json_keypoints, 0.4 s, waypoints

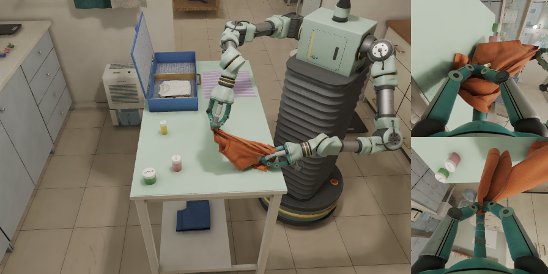R 750 -108 1066, 52 10 -85, -9 99 6, 0, tips 0 -5 147, 8 7 148, -7 6 149. L 613 55 886, 67 -69 -29, 55 19 81, 0, tips 0 4 148, 6 -4 148, -4 -5 149. Base. Camera 1491 515 1855, -56 -50 -66, -67 75 -1
{"right": {"points": [687.4, -119.4, 1168.1, 750.8, -117.8, 1065.8, 748.9, -97.4, 1067.0], "thumb": [0.0, -4.8, 147.4], "index": [7.7, 6.9, 147.5], "middle": [-7.2, 6.3, 148.7]}, "left": {"points": [533.3, 137.7, 920.3, 618.7, 57.1, 893.7, 607.7, 53.3, 877.4], "thumb": [0.0, 4.0, 147.8], "index": [5.7, -3.7, 148.1], "middle": [-4.3, -4.5, 149.1]}, "base": [0.0, 0.0, 0.000]}

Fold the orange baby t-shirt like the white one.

{"right": {"points": [687.0, -119.4, 1168.7, 752.9, -141.9, 1065.1, 746.6, -73.5, 1069.1], "thumb": [0.0, 27.1, 123.2], "index": [-29.5, -16.4, 110.2], "middle": [31.1, -17.8, 108.8]}, "left": {"points": [526.7, 144.6, 919.6, 627.5, 69.2, 915.6, 585.3, 54.8, 853.6], "thumb": [0.0, -28.7, 122.5], "index": [-32.3, 18.9, 108.9], "middle": [35.2, 20.2, 106.8]}, "base": [-0.1, 0.1, 0.000]}
